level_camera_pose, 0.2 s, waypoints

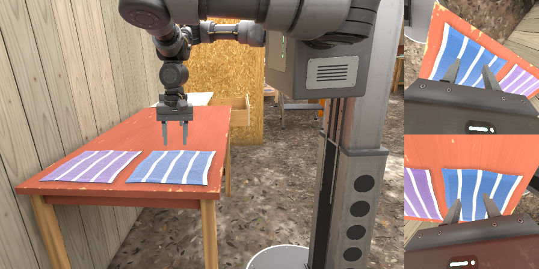R -134 265 968, -8 99 -8, 99 9 13, 50. L -104 265 748, -8 100 -1, -99 -9 -13, 50. Base. Camera 1207, -2 32 95, 100 6 0
R467566492492599492599509513050 L474566437492600499401491487050 B500500500

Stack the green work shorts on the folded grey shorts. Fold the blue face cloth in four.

R466566492492599493599509513050 B503500475
